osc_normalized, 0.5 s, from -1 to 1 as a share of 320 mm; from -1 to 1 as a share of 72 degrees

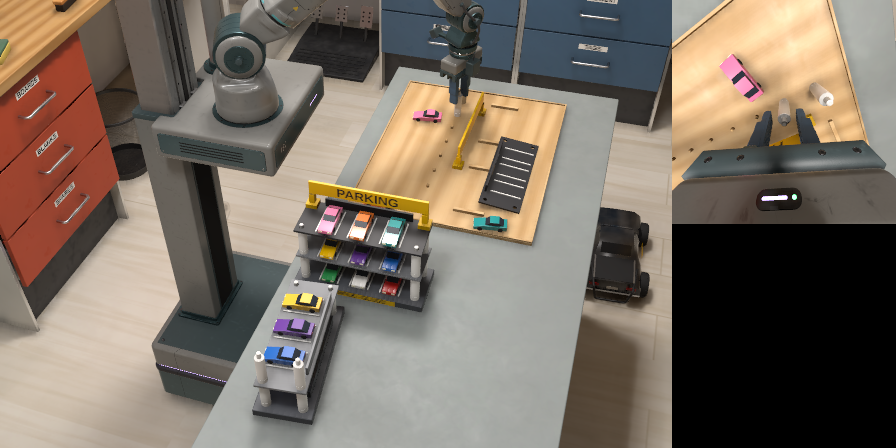R 496 310 890, 0 0 -100, 41 91 0, 34. Base. Camera 801 -1412 2041, -26 69 -67, 95 32 -4

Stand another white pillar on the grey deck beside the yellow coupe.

[0.000, 0.000, -0.043, 0.000, 0.000, 0.000, 0.38, 0.000, 0.000, 0.000]
